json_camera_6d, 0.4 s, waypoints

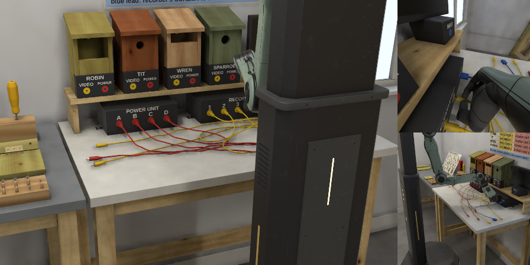R 204 -73 1857, -28 68 68, 95 8 31, 0, tips 22 41 129, 25 65 131, 8 54 77, -13 51 68. Base. Camera 630, 1 -93 -36
{"arm": {"position": [0.204, -0.073, 1.857], "rotation": [-0.158, -0.728, 0.668, 0.948, 0.078, 0.308], "gripper": 0.000, "thumb": [0.022, 0.041, 0.129], "index": [0.025, 0.065, 0.131], "middle": [0.008, 0.054, 0.077], "ring": [-0.013, 0.051, 0.068]}, "base": [0.000, 0.000, 0.000]}

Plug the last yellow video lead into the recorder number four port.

{"arm": {"position": [0.200, -0.078, 1.868], "rotation": [-0.156, -0.727, 0.668, 0.949, 0.078, 0.307], "gripper": 0.000, "thumb": [0.026, 0.063, 0.117], "index": [0.029, 0.046, 0.118], "middle": [0.008, 0.053, 0.076], "ring": [-0.013, 0.051, 0.067]}, "base": [0.000, 0.000, 0.000]}
